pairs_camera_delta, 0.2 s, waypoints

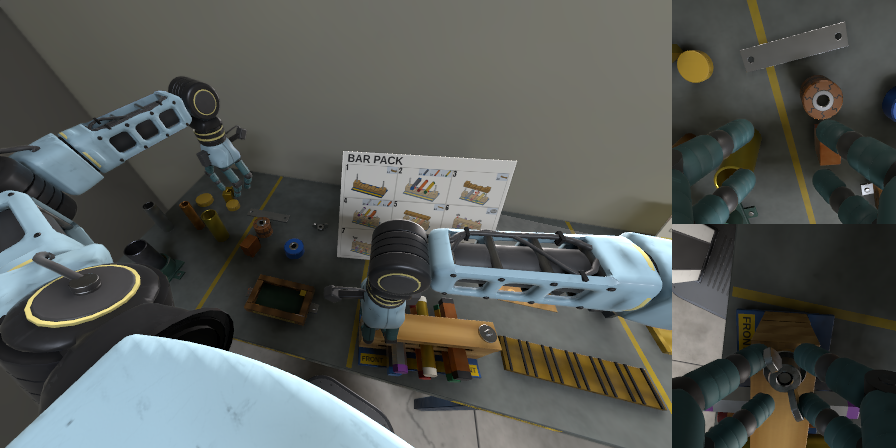R 73 182 429, 0 65 76, 2 -76 65, 14, tips 18 -16 131, 19 14 131, -19 17 132, -19 -14 131. L -277 -105 609, 0 64 77, 88 37 -31, 38, tips 19 27 131, 19 -26 131, -19 -27 131, -19 27 132. Base. Head 29 50. Camera 578, 0 -65 -76

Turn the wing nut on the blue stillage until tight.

R: position x=+1 y=+0 z=-1 rotation rx=+0.2 ry=-8.3 rz=-9.8 grip=-12 thumb thumb_x=+1 thumb_y=+8 thumb_z=-5 index index_x=+0 index_y=+6 index_z=+0 middle middle_x=+0 middle_y=-19 middle_z=-10 ring ring_x=+0 ring_y=-6 ring_z=+0 | L: position x=+0 y=+0 z=+0 rotation rx=+0.0 ry=-0.1 rz=+0.1 grip=+1 thumb thumb_x=+0 thumb_y=+0 thumb_z=+0 index index_x=+0 index_y=+0 index_z=+0 middle middle_x=+0 middle_y=+0 middle_z=+0 ring ring_x=+0 ring_y=+0 ring_z=+0 | base forward=+0 left=+0 turn_left=+0.0
